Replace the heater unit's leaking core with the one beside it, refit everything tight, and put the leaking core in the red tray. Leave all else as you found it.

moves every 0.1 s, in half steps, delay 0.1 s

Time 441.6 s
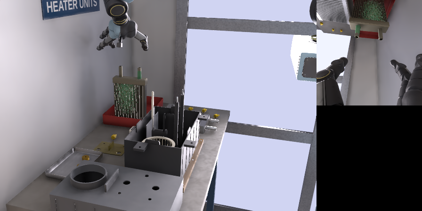C520 R473569620514569571402498520123t500426676i530624657m500572678r470624657e542448525

R500568500
R502542499
hold
hold
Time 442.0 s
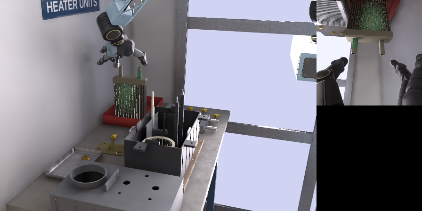C520 R473583620518564575403499525123t500426676i530624657m500572678r470624657e534462523

R500500500
hold
hold
R501510502
R504522505
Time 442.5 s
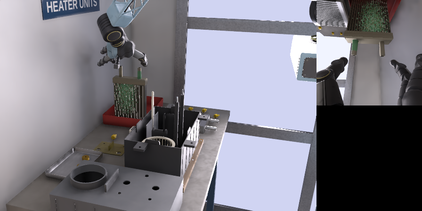C520 R473584620518564575403499525123t500426676i530624657m500572678r470624657e534462523

R505540507
R505550507
R503548503
R503540501
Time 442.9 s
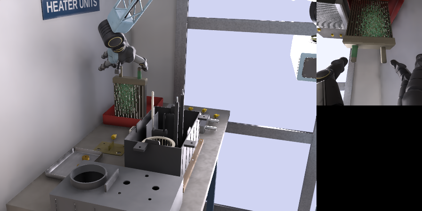C520 R473591621518564575403499525123t500426676i530624657m500572678r470624657e532467523

R500522500498498501500
R500510500
hold
hold
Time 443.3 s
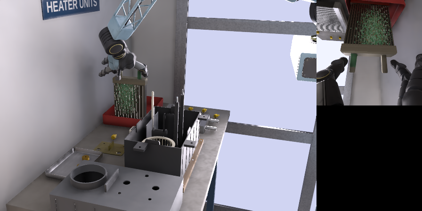C520 R473596621518564574403499524123t500426676i530624657m500572678r470624657e531470523

hold
Rt500504500m500498500
Rt500506500m500496500
hold
Rm500496500
Rm500496500
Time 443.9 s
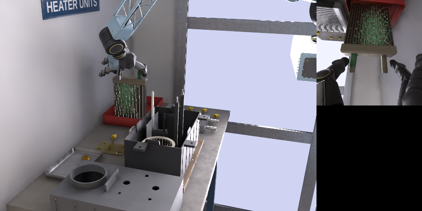C520 R474596621517565574403499524115t500430676i530624657m500569678r470624657e531470523

Rt500502500m500496500
Rt500503500m500496500
Rt500503500m500496500
Rt500503500m500496500
Rt500503500m500495500
Rt500504500m500495500
Rm500501500
Rt500505501i500499501m500491500r500499501
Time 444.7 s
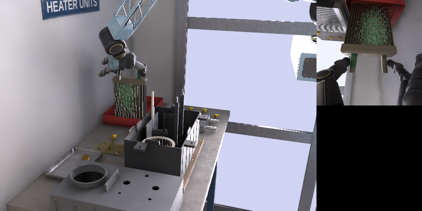C520 R473596621517565574403499524103t500435676i530624657m500562678r470624657e531470523

Rt500512501i500493506m500478499r500493506
Rt500519500m500466497
R502500499t500519500i500492506m500466497r500492506
R503500503t500521499i500492506m500465496r500492506
R506500515494500500500i500492506r500492506
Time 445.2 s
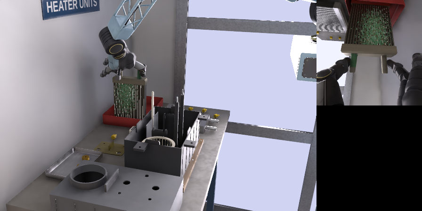C520 R473596621517565574403499524100t500437676i530618663m500560678r470618663e531470523

R509500533486500503500t500522499i500492505r500492505
R517502558476500505500i500492505r500492505
R522504577467500509500i500492505r500492505
R527510590461500509500t500521499i500492505r500492505e532458629
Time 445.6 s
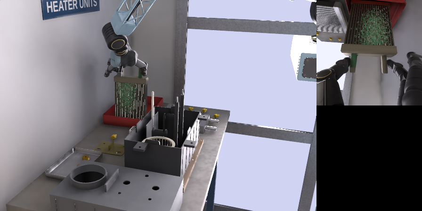C520 R475596626516571569403499524100t500437676i530607670m500560678r470608669e532466532

R526516593459500510500i500492504r500492504e534472629
R525524589461500509500e534488629
R525530585461500509500r500496502e538498633
R523536581459500510500i500496501r500496502e539512635
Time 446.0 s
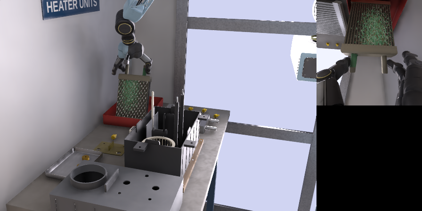C520 R479599643511587548403499524100t500437676i530598675m500560678r470598675e539460557

R522542577459500510500e540526635
R518548568459500510500e540542628
R518552562458500508500e537558621
R516556556458500508500e539572620
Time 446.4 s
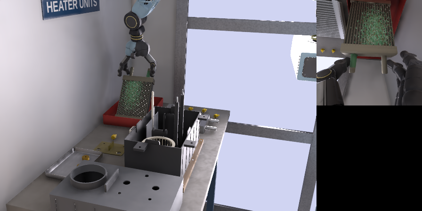C520 R483606658504597524403498526100t500437676i530594676m500559678r470595676e546464582

R515560554458498508500e546586622
R515566550459498510500
R514570546461500509500
R513574538466500507500
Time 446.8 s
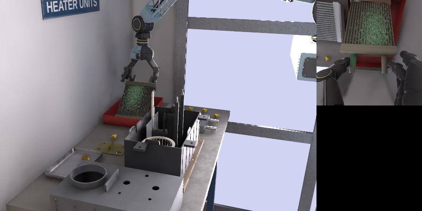C520 R486618668497600496403498526100t500436676i530594676m500559678r470595677e555481606

R511578532472500507500
R510580524483500505500
R508578520492500501500
R503568514497500499500
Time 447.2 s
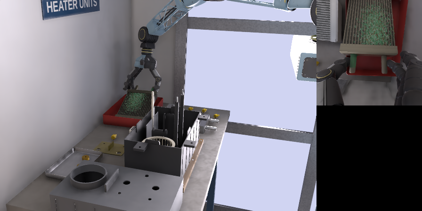C520 R488633675491597476404498527100t500436676i530594676m500559678r470595677e562505620

R501556508
R500542506
R502534506
R501532504
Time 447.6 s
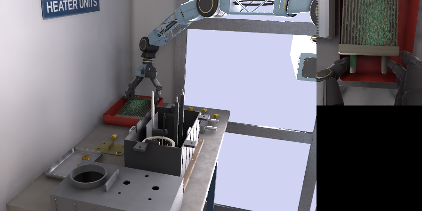C520 R488646677491596475404498527100t500436676i530594676m500559678r470595677e563520621

R501532504
R501528502
R501524502
R501514502
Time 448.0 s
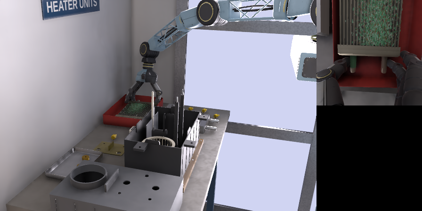C520 R489652678491596475404498527100t500436676i530594676m500559678r470595677e563529621

hold
R502510499
hold
R502508499
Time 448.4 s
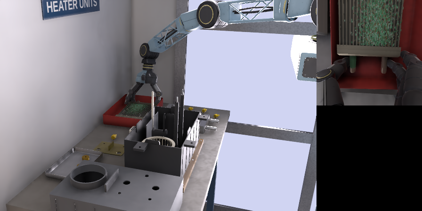C520 R488653678491596475404498527099t500436676i530594676m500559677r470595677e563530621

Rt500496500m500511499
Rt500494500m500512499
Rt500493500m500512499
Rt500493500m500509499
Rm500504501
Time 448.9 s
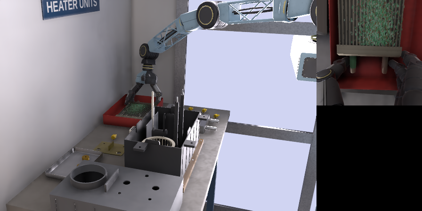C520 R488654678491597475404498527112t500434676i530594676m500569677r470594677e563531621

Rm500500501
hold
hold
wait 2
R502490499
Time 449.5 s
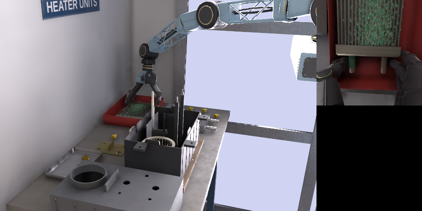C520 R488653678492597475404498527117t500432676i530594676m500571678r470594677e563531621

R502474499
R502448499t500503499m500499500
R502434499t500502499
R500436500t500502499
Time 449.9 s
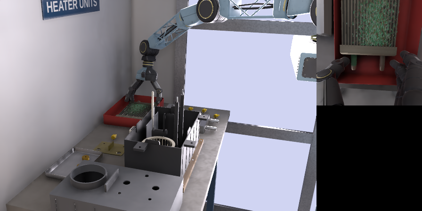C520 R489647678491597475404498527116t500432676i530594676m500571678r470594677e563525621

R500456500t500501499
R500478500t500499500
Rt500498500
hold
